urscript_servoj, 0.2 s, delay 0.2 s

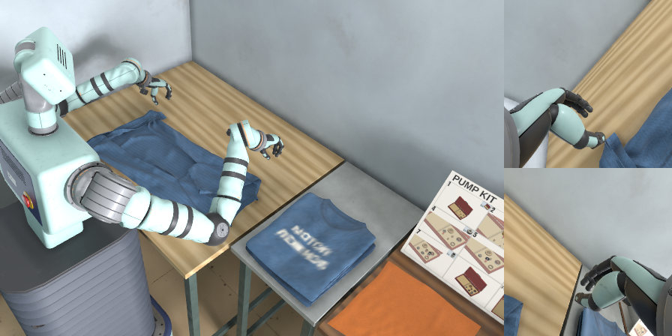R joints 45 30 -16 96 44 -99 66, 623 -230 173, 20 -3 -98, 97 -14 21, 14, tips 13 26 104, 18 52 105, 4 53 105. L joints 32 44 -11 96 60 -85 46, 578 325 109, 8 -1 -100, -100 3 -8, 39, tips 13 -13 104, 18 -65 105, 4 -65 106. Torso joints 260. Base. Camera -218 -955 1174, 52 50 -69, 72 -69 5
servoj([0.7903, 0.5305, -0.2729, 1.6819, 0.7728, -1.7321, 1.1528]) # right
rq_move(212) # right
set_thumb([0.013, 0.026, 0.104]) # right
set_index([0.018, 0.052, 0.105]) # right
set_middle([0.004, 0.053, 0.105]) # right
servoj([0.5629, 0.7683, -0.1913, 1.6821, 1.0472, -1.4775, 0.7953]) # left
rq_move(131) # left
set_thumb([0.013, -0.013, 0.104]) # left
set_index([0.018, -0.065, 0.105]) # left
set_middle([0.004, -0.065, 0.106]) # left
set_torso([0.260])
set_base([0.000, 0.000, 0.0000])

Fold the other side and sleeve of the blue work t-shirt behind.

set_index([0.018, 0.053, 0.105]) # right
servoj([0.5501, 0.7498, -0.1699, 1.6756, 1.0216, -1.5074, 0.8130]) # left
rq_move(128) # left
set_base([0.000, 0.000, -0.0004])
